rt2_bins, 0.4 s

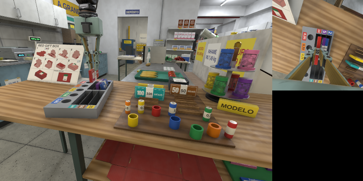R 826 -108 157, 0 -2 -100, 23 -97 1, 15. Camera 189 -479 275, 92 17 -34, 20 -98 4

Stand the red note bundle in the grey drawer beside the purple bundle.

0 128 132 111 129 127 125 254
